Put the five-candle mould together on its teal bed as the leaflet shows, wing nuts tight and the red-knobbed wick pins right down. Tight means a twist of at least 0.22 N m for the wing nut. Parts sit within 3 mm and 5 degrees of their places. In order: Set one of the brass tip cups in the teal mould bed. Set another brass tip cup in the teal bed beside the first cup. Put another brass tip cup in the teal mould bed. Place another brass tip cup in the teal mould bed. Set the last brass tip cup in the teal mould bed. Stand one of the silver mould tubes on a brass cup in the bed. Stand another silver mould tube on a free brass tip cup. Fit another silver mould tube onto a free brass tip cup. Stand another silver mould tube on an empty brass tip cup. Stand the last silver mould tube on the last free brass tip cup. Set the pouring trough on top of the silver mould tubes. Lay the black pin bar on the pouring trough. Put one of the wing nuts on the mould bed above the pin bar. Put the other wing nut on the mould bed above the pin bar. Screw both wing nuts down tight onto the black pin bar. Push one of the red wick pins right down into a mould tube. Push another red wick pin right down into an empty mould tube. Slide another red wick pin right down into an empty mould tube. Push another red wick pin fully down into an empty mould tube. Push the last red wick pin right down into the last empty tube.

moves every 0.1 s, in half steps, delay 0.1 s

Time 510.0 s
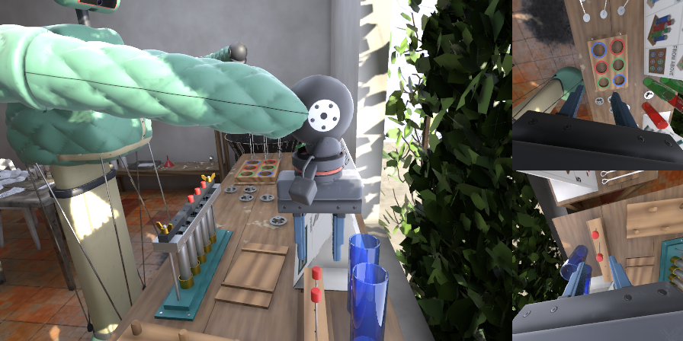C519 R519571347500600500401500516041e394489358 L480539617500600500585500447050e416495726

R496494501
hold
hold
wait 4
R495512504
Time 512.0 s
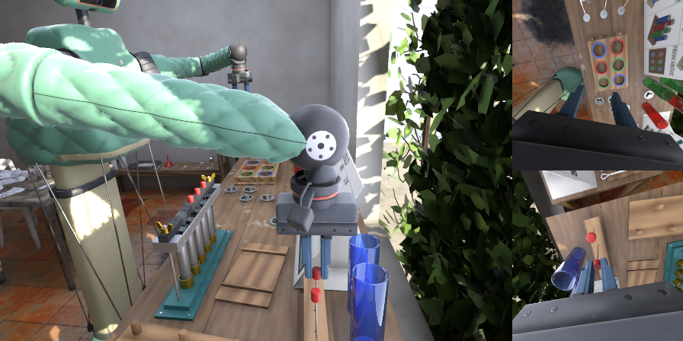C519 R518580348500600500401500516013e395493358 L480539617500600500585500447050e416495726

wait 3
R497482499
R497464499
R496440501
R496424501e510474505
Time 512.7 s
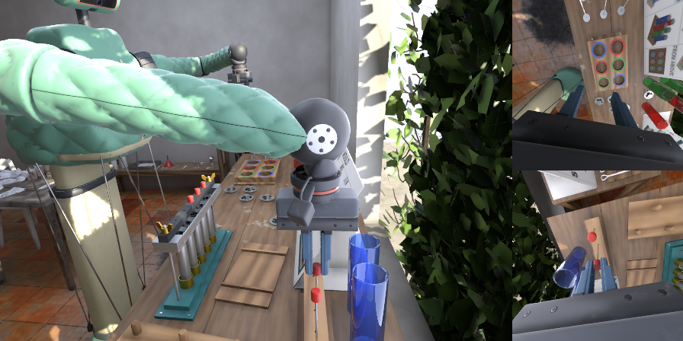C519 R518577348500600500401500516013e394492358 L480539617500600500585500447050e416495726

R498416501e511470507
R498420501e509472508
R498436501
R497452499
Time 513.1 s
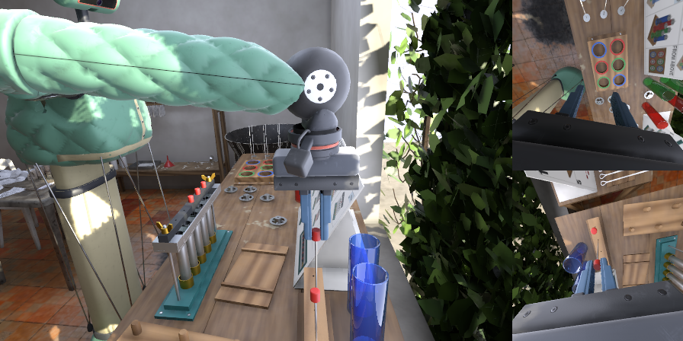C519 R518561348500600500401500516013e392485357 L480539617500600500585500447050e416495726

R497470499
R497482499
hold
hold
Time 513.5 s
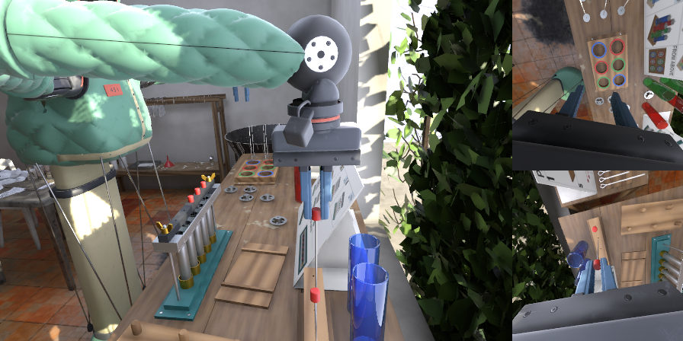C519 R518554348500600500401500516013e391483357 L480539617500600500585500447050e416495726

R496496501
hold
R496494501
R490486508
R480474517
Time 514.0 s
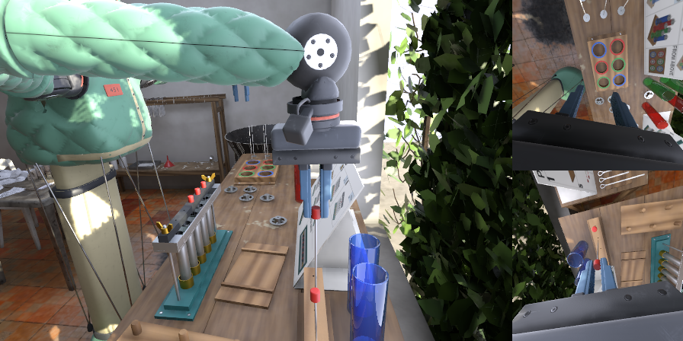C519 R518554348500600500401500516013e391483357 L480539617500600500585500447050e416495726

R458466537
R437466557
R426464567
R425464572500500500500e449490486
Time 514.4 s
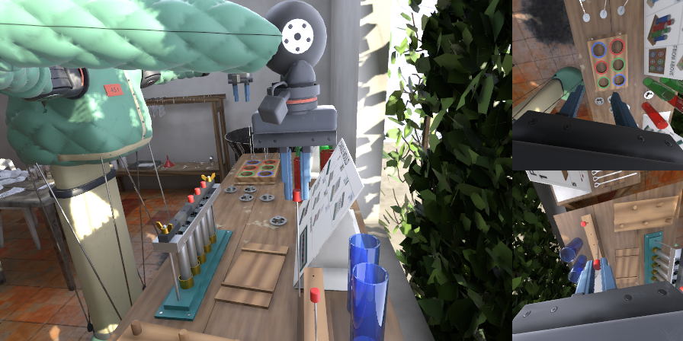C519 R510548355500600500401501516013e382481354 L480539617500600500585500447050e416495726

R426464574e454490488
R426468574e454490490
R425468572
R423466572
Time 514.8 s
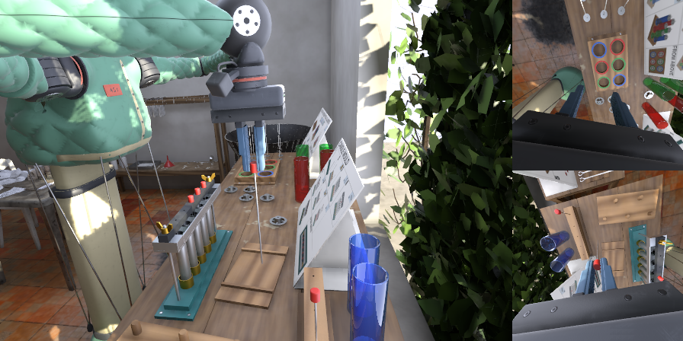C519 R494541371501600499401501516013e368479351 L480539617500600500585500447050e417495726

R423464572
R423464572500500500500
R423464572e467494496
R425466572e467494496
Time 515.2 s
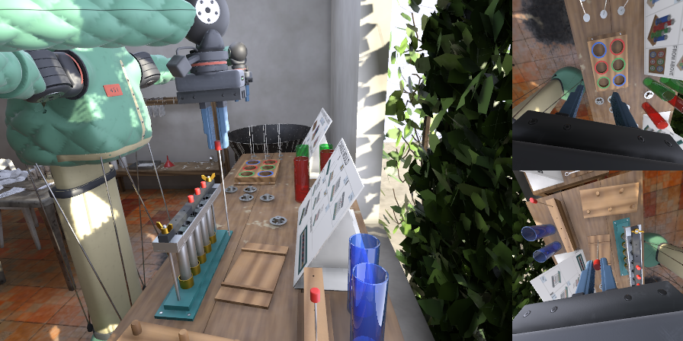C519 R478534386501600499401501516013e356479348 L480539617500600500585500447050e417495726

R425466572e474496498
R424466574e474496498
R427468571
R432476563
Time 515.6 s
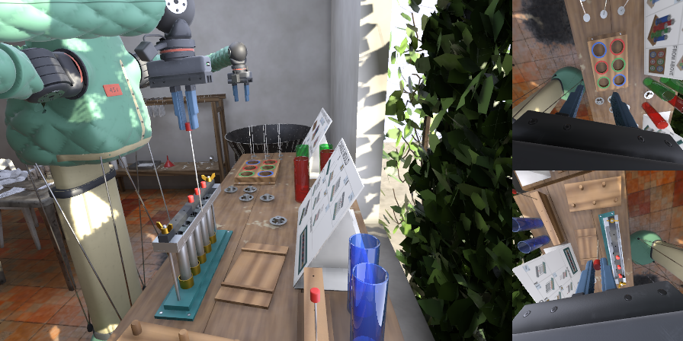C519 R463527402501600499401502516013e348478348 L480539617500600500585500447050e417495726

R447488549
R462500536500500500500
R479510518
R491510505
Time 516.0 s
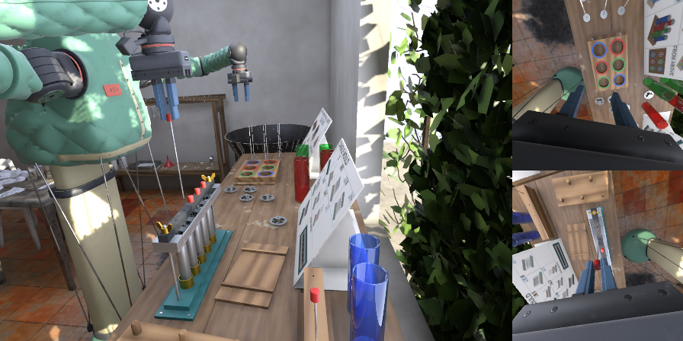C519 R451525413501600498401502516013e343479347 L480539617500600500585500447050e417495726

R496506501
R498500501
hold
hold
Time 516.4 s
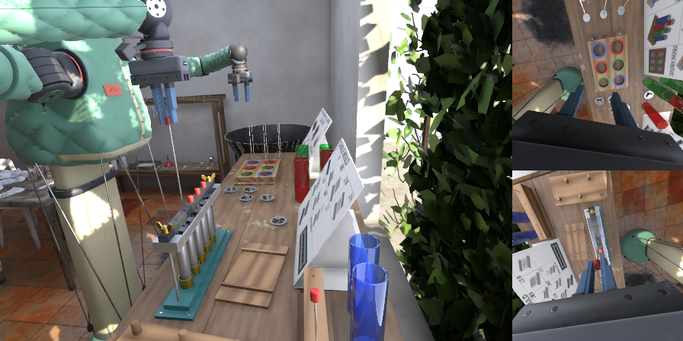C519 R451527413501600499401501516013e343480347 L480539617500600500585500447050e417495726

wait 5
R497498499
hold
R498498501
hold
hold
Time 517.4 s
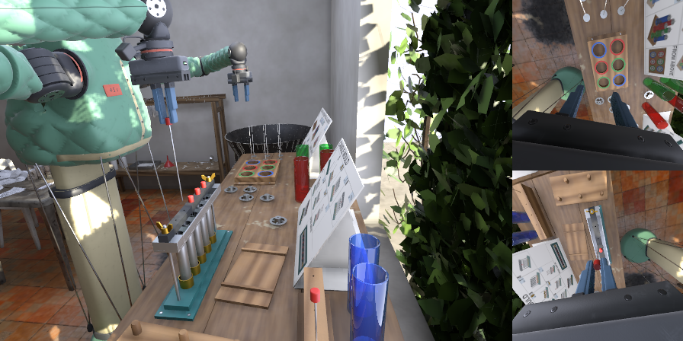C519 R451527413501600499401501516013e343480347 L480539617500600500585500447050e417495726

R497510499
R497522499
R498526501
R498524501
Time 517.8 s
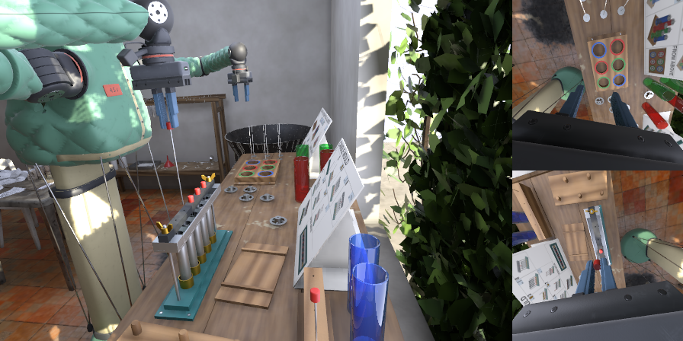C519 R451530413501600499401501516013e343480347 L480539617500600500585500447050e417495726

R497520499
R497512499
hold
hold
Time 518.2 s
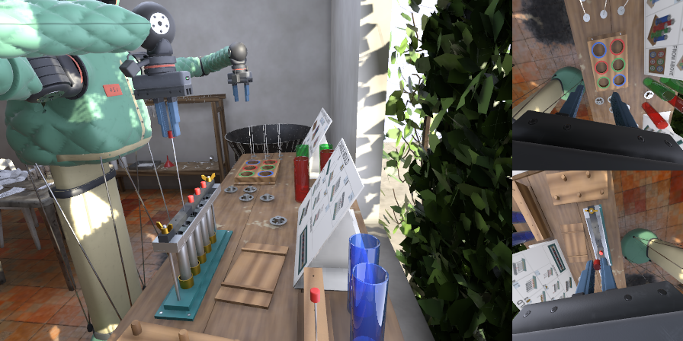C519 R451534413501600499401501516013e343482347 L480539617500600500585500447050e417495726

R496498501
hold
hold
hold
R498514501
